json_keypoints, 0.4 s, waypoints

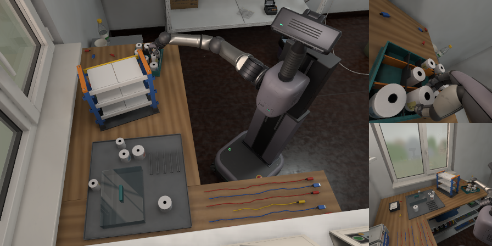R 259 -746 87, 0 0 -100, 14 -99 0, 34, tips 14 14 104, 20 62 105, 4 61 105, -8 36 47. Base. Camera 896 322 1207, -35 -42 -84, -77 64 0
{"arm": {"points": [259.6, -745.5, 206.6, 255.4, -719.0, 86.5, 263.3, -772.7, 86.7], "thumb": [14.4, 14.4, 104.4], "index": [19.9, 61.5, 105.4], "middle": [4.1, 61.1, 104.7], "ring": [-8.4, 35.8, 47.2]}, "base": [0.0, 0.0, 0.000]}

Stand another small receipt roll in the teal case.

{"arm": {"points": [259.5, -745.7, 193.7, 256.5, -726.5, 73.6, 262.1, -765.5, 73.7], "thumb": [14.4, 32.4, 101.4], "index": [18.8, 51.6, 103.5], "middle": [4.2, 52.7, 102.0], "ring": [-8.4, 35.8, 47.1]}}
